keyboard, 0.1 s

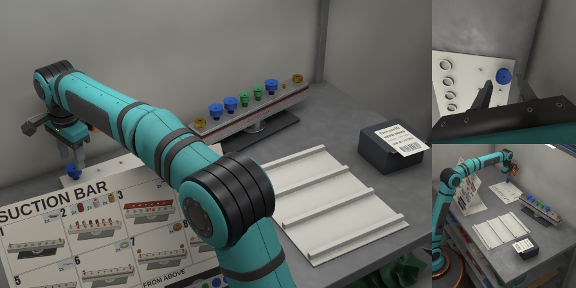R -388 780 1034, -8 99 7, -76 -10 65, 50. Base. Camera 849, -3 59 81, 100 4 0

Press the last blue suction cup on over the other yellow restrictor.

-
